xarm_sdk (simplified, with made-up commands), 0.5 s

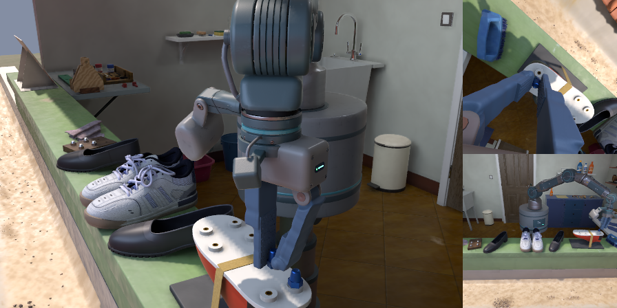R 667 341 182, -1 -1 -100, -3 -100 1, 13. Base. Camera 1060 598 470, -74 -59 -33, -62 79 -1
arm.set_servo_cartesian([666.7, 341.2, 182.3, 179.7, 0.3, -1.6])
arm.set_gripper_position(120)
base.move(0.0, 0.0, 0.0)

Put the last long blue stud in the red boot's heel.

arm.set_servo_cartesian([667.0, 338.3, 181.9, 179.8, 0.2, -1.7])
arm.set_gripper_position(97)
base.move(0.3, 0.1, 0.0)
